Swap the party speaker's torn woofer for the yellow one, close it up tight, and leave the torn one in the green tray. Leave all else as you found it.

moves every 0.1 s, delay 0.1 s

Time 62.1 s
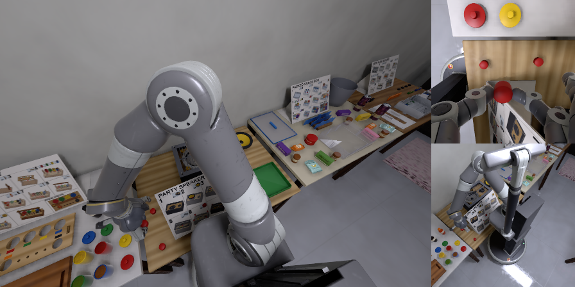C550 R425680293501600500463501593025t500475676i530596676m500522678r470594676e488536308

R501552501e464527505
R501552501e463528501
R501551501e463529497
R501548501e465529493
R501543502e470527490
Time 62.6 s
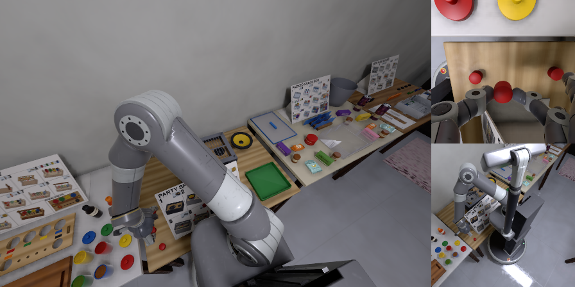C550 R425709293501600499463501593024t500475676i530596676m500522678r470594676e467552311

R501535502e476523490
R501527502
R501517501
R500507501
Rt500508497m500487495
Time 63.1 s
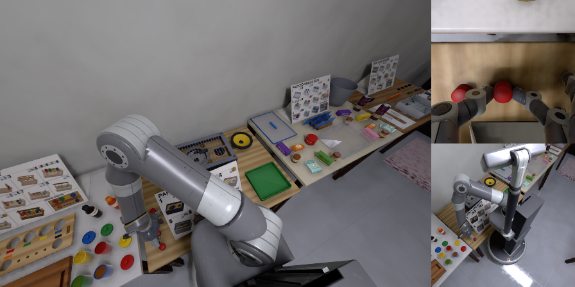C550 R425727293501600499464501593024t500475676i530596676m500522678r470594676e454564308

Rt500505499m500491497
Ri500501499m500493498r500503499
Rt500502500m500496499r500502499
R500501500t500501500i500501500m500499500r500499500
Rt500499500i500500501m500501500
